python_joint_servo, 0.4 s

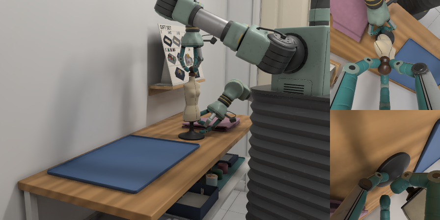R joints 43 16 -59 107 -157 86 155, 465 93 863, 23 61 -76, 26 71 65, 10, tips 0 0 146, 16 10 108, -17 10 108. L joints 120 31 -104 97 -99 108 -154, 480 141 1137, 0 0 -100, -100 4 0, 21, tips 0 18 146, 17 -9 145, -16 -10 146. Torso joints 381. Base. Camera -539 1095 1228, 77 -61 -19, -62 -78 -1
right.servo_j([0.754, 0.273, -1.022, 1.876, -2.744, 1.503, 2.704])
right.gripper.move(0.010)
right.move_thumb(0.000, 0.000, 0.146)
right.move_index(0.016, 0.010, 0.108)
right.move_middle(-0.017, 0.010, 0.108)
left.servo_j([2.103, 0.534, -1.816, 1.701, -1.725, 1.886, -2.683])
left.gripper.move(0.021)
left.move_thumb(0.000, 0.018, 0.146)
left.move_index(0.017, -0.009, 0.145)
left.move_middle(-0.016, -0.010, 0.146)
torso.move(0.381)
base.move(0.000, 0.000, 0.000)

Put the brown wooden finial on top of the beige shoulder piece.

right.servo_j([0.752, 0.273, -1.026, 1.868, -2.745, 1.504, 2.703])
right.gripper.move(0.016)
right.move_thumb(0.000, -0.010, 0.151)
right.move_index(0.016, 0.009, 0.108)
right.move_middle(-0.017, 0.010, 0.109)
left.servo_j([2.097, 0.533, -1.815, 1.701, -1.729, 1.891, -2.590])
left.gripper.move(0.024)
left.move_thumb(0.000, 0.020, 0.146)
left.move_index(0.018, -0.010, 0.146)
left.move_middle(-0.017, -0.011, 0.146)
